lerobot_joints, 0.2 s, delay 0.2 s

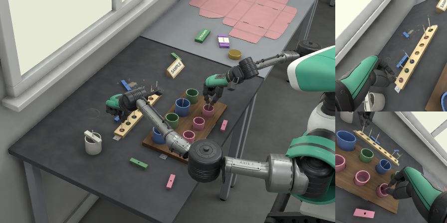R joints 86 57 -70 128 48 -84 68, 517 -145 80, 6 1 -100, 100 -1 6, 0, tips 15 38 125, 16 55 126, 7 43 72, -9 40 64, -22 39 58. L joints 101 24 -85 53 87 -50 -2, 756 106 74, 7 -5 -100, -86 50 -9, 0, tips 15 -39 125, 16 -57 126, 6 -43 75, -10 -40 66, -22 -39 60. Torso joints 156. Base. Camera 88 1191 1191, 31 -70 -65, -89 -46 7
{"right_j1.pos": 85.7, "right_j2.pos": 57.3, "right_j3.pos": -69.9, "right_j4.pos": 127.7, "right_j5.pos": 48.0, "right_j6.pos": -83.5, "right_j7.pos": 68.1, "right_grip.pos": 0, "right_thumb_x.pos": 14.9, "right_thumb_y.pos": 38.3, "right_thumb_z.pos": 124.8, "right_index_x.pos": 16.2, "right_index_y.pos": 55.3, "right_index_z.pos": 125.6, "right_middle_x.pos": 6.5, "right_middle_y.pos": 43.4, "right_middle_z.pos": 71.8, "right_ring_x.pos": -9.4, "right_ring_y.pos": 40.5, "right_ring_z.pos": 63.9, "right_little_x.pos": -21.7, "right_little_y.pos": 39.4, "right_little_z.pos": 57.6, "left_j1.pos": 101.2, "left_j2.pos": 24.0, "left_j3.pos": -85.1, "left_j4.pos": 53.0, "left_j5.pos": 87.0, "left_j6.pos": -49.7, "left_j7.pos": -1.6, "left_grip.pos": 0, "left_thumb_x.pos": 15.3, "left_thumb_y.pos": -39.2, "left_thumb_z.pos": 124.8, "left_index_x.pos": 16.5, "left_index_y.pos": -56.5, "left_index_z.pos": 125.9, "left_middle_x.pos": 6.5, "left_middle_y.pos": -43.2, "left_middle_z.pos": 74.7, "left_ring_x.pos": -10.3, "left_ring_y.pos": -40.3, "left_ring_z.pos": 66.4, "left_little_x.pos": -21.5, "left_little_y.pos": -39.1, "left_little_z.pos": 59.8, "t1.pos": 156.5, "forward.pos": 0.0, "left.pos": 0.0, "turn_left.pos": 0.0}

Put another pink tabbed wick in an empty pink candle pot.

{"right_j1.pos": 86.9, "right_j2.pos": 57.0, "right_j3.pos": -68.8, "right_j4.pos": 127.5, "right_j5.pos": 49.7, "right_j6.pos": -84.8, "right_j7.pos": 67.5, "right_grip.pos": 5, "right_thumb_x.pos": 14.9, "right_thumb_y.pos": 32.1, "right_thumb_z.pos": 124.8, "right_index_x.pos": 15.2, "right_index_y.pos": 61.5, "right_index_z.pos": 125.6, "right_middle_x.pos": 6.5, "right_middle_y.pos": 43.4, "right_middle_z.pos": 73.3, "right_ring_x.pos": -9.4, "right_ring_y.pos": 40.5, "right_ring_z.pos": 65.4, "right_little_x.pos": -21.7, "right_little_y.pos": 39.4, "right_little_z.pos": 58.6, "left_j1.pos": 101.2, "left_j2.pos": 24.0, "left_j3.pos": -85.1, "left_j4.pos": 53.0, "left_j5.pos": 87.0, "left_j6.pos": -49.7, "left_j7.pos": -1.7, "left_grip.pos": 0, "left_thumb_x.pos": 15.2, "left_thumb_y.pos": -42.8, "left_thumb_z.pos": 124.8, "left_index_x.pos": 16.5, "left_index_y.pos": -53.1, "left_index_z.pos": 124.9, "left_middle_x.pos": 6.5, "left_middle_y.pos": -43.2, "left_middle_z.pos": 73.2, "left_ring_x.pos": -10.3, "left_ring_y.pos": -40.3, "left_ring_z.pos": 64.9, "left_little_x.pos": -21.4, "left_little_y.pos": -39.1, "left_little_z.pos": 59.3, "t1.pos": 156.5, "forward.pos": 0.1, "left.pos": -0.1, "turn_left.pos": 0.0}
